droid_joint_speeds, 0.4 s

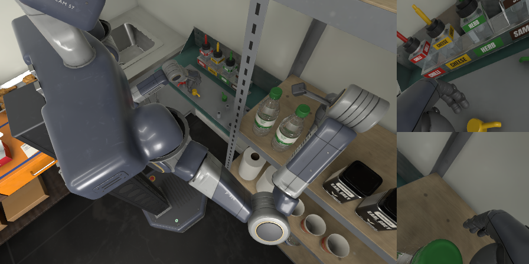R joints 63 69 -42 94 70 -99 -7, 493 -356 1230, 0 0 -100, 94 34 0, 96, tips 15 -12 123, 21 106 124, 4 106 125, -13 107 122, -28 104 102. L joints -7 -8 -8 119 -25 -82 38, 395 189 963, 0 0 -100, -89 -45 0, 46, tips 15 -16 125, 24 -77 125, 6 -78 125, -10 -40 66, -21 -39 59. Torso joints 716. Base. Camera 59 -432 1744, 23 43 -87, 82 -57 -7

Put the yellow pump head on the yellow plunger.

[0.00, 0.00, 0.00, 0.00, 0.00, 0.00, 0.00, 0.00, 0.000, 0.000, 0.000, 0.000, 0.000, 0.000, 0.000, 0.000, 0.000, 0.000, 0.000, 0.000, 0.000, 0.000, 0.000, 0.00, -0.07, 0.00, -0.15, -0.04, 0.18, 0.13, 0.64, 0.000, -0.012, 0.000, 0.000, 0.018, 0.000, 0.000, 0.015, 0.000, 0.000, 0.000, 0.000, 0.000, 0.000, 0.000, 0.000, 0.000, 0.000, 0.000]
